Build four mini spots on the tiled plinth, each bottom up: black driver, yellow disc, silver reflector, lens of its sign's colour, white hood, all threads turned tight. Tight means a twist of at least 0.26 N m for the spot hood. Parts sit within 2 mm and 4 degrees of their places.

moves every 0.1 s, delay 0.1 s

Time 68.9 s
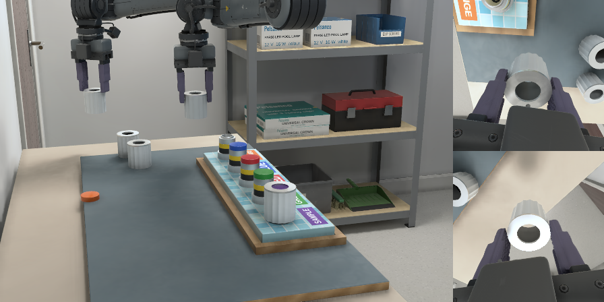C517 R415580651500600500407500538053e494518660 L482580616500600500401500488053e533519550

hold
B500502500
B500509500
B500521500
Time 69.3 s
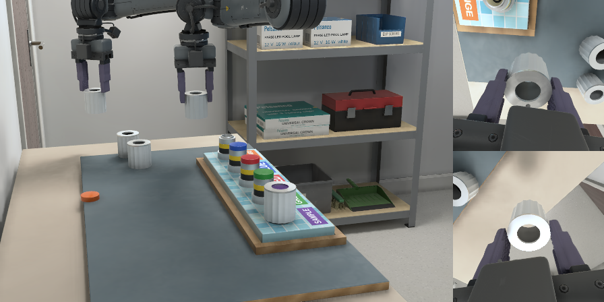C517 R415579651500600501407500538053e494518660 L482580616501600500401501488053e533519550

B500527500
B500522500
hold
hold
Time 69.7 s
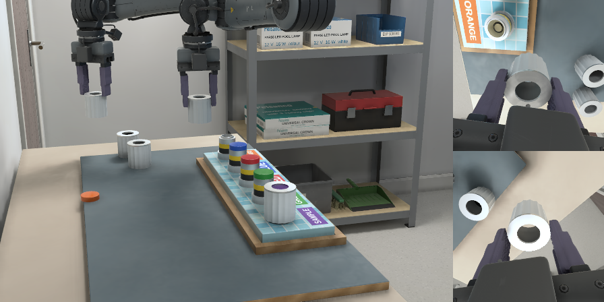C517 R418580640500600500407500538053e496518650 L485580605501600500401501489053e535519540

hold
hold
hold
hold
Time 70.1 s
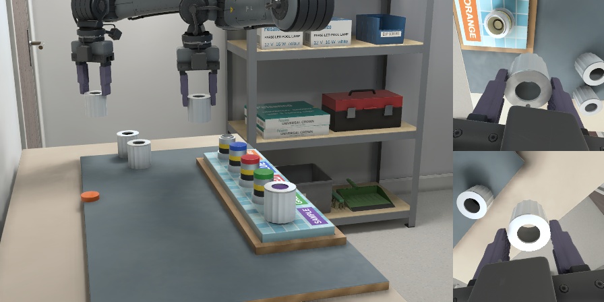C517 R417580641500600500407500538053e496518651 L484580606501600500401501489053e535519541

hold
hold
Le503501494
Le505501491
Le506501492
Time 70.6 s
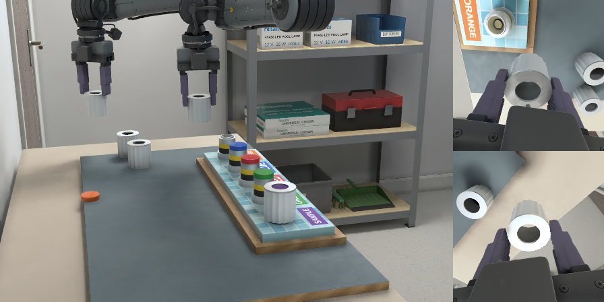C517 R417580642500600500407500538053e496518651 L484580607501600500401501489053e535519540

hold
Le505501494
R501500499
R507497493500494500500 L502497494500494500500
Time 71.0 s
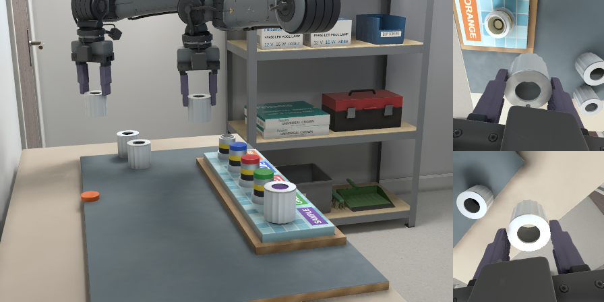C517 R417580642500600500407500538053e496518651 L484580607501600500401501489053e537519537

R516493488500486500500e516502482 L505493488500488500500
R527493479500483500500e529503478 L510493477500485500500e510501477
R536496472500482500500e539503483 L513495471500484500500
R540498469500482500500e541502490 L514497467500483500500
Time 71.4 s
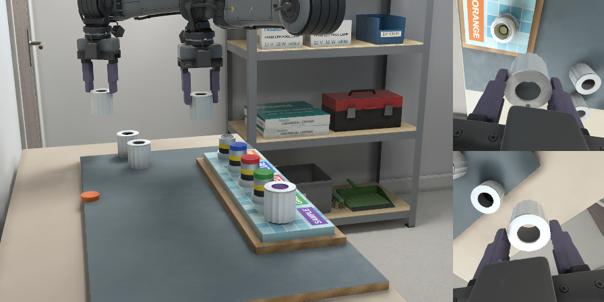C517 R424577636500600500402500522053e503519644 L486577601500600500403500474053e539520531

R540498470500482500500e538500497 L513498468500483500500
R540499470500482499500e533498501 L513499467499484500500
R540501469500482499500e530498507 L514500467499484500500
R540501469500482500500e526498512 L514501467500484500500
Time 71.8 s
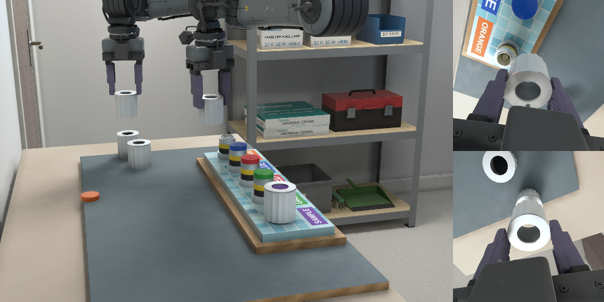C517 R441576623500600501400500494053e520519643 L493576587500600500413500450053e546518518

R540501469500483500500e521498513 L513501468500484499500
R540502469499483499500 L514501468500484499500
R540502469499482499500 L513501467499484500500
R540502469500482500500e505498521 L514501467499484500500
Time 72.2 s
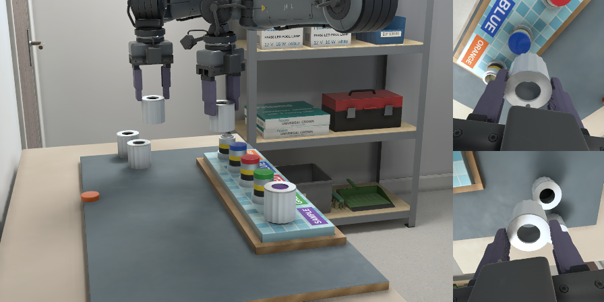C517 R459577609500600501405500468053e529518649 L498577572501600501428501430053e556516509

R539503470500482500500e499499522 L513502467500484500500
R539503471500482499500e494500515 L513502468500484500500
R540503469500482499500e490501509 L514503468499484500500
R539504468499482500500e486502504 L513503467499484501500
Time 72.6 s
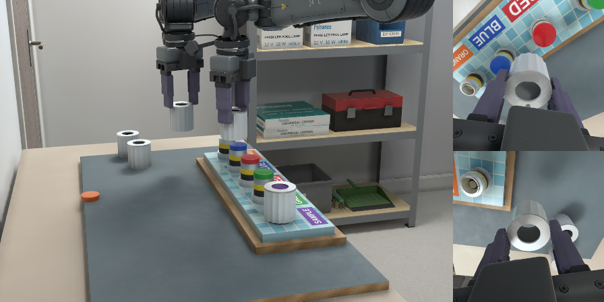C517 R477578596500600501418500443053e529518657 L505577558501600501448501415053e570511506

R540505470499483500500e484503499 L513503468500484500500
R540505470500483499500e482502494 L513504469500484500500
R539506470500482499500e480502490 L512505468499484500500e537482560
R532507475500482500500e480502488 L513506467499484500500e525483566
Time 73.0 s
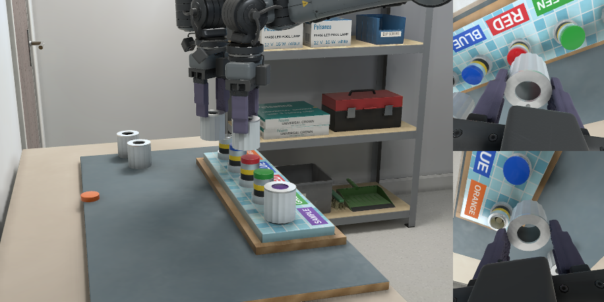C517 R495580582500600501436500423053e522519657 L510578543501600501470501405053e589505521

R524507481500481500500 L513506466499484500500e511485573
R514506490500470499500 L512507473499483500500e499488565
R504502497500455499500e496500496 L509507481499484500500e492492547
R500500499500447499500e502500502 L504506489500490500500e494496524
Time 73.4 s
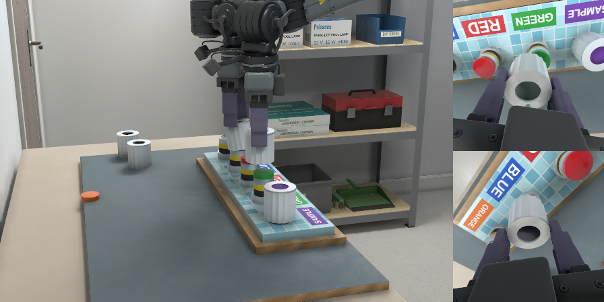C517 R506583573500600501467501405054e514520652 L516581530501600500495500400053e595498552

R501500500500447499500e501501502 L502504497500496500500e499499507
R501500499499464500500 Le501500500
R500501499500486500500 L499500500
R501502499
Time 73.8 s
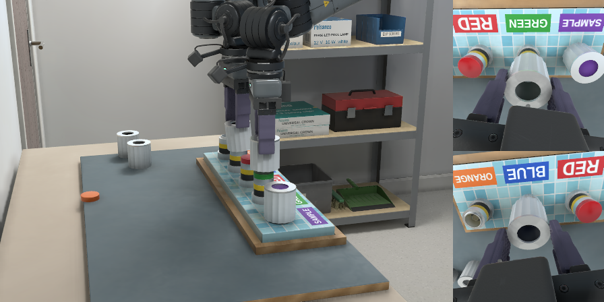C517 R506583573500600500538500407053e513520652 L517583527501600500504500400053e594497558

R501501499
hold
hold
hold
